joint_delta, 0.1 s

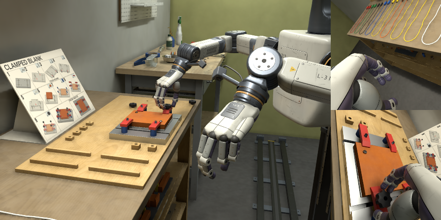R joints 102 89 -107 127 78 -48 14, 450 -323 86, 3 1 -100, 89 45 3, 40, tips 15 20 124, 24 74 125, 7 74 125, -10 41 66, -21 39 59. L joints 92 81 -82 120 59 -84 71, 505 413 166, 4 0 -100, -85 -53 -4, 32, tips 15 -23 124, 23 -70 126, 6 -70 125, -10 -40 66, -22 -39 59. Torso joints 664. Base. Camera 752 1081 494, -20 -94 -29, -98 20 3

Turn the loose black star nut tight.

R487481513419733498145499t500499500i500500500m500500500r500499500l500500500 L500499500499500500500499t500500500m500500500r500500500l500500499 B500500500
